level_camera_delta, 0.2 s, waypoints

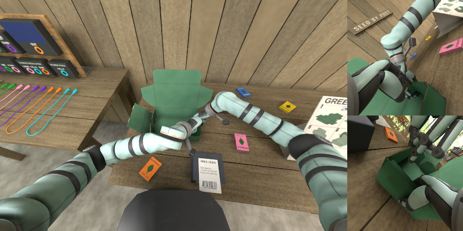R 129 531 334, 5 100 0, -100 5 2, 3, tips 13 33 102, 17 48 103, 3 49 104. L 109 453 280, 28 90 32, -61 43 -67, 0, tips 18 -37 68, 15 -38 104, 5 -37 62. Base. Head 0 44. Camera 557, 0 80 61, 100 0 0

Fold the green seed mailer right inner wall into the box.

R499500500500500500497t503529483i500479488m501490495 L508518500500500499500t500500500i499497501m500501500 B500500500 E499499
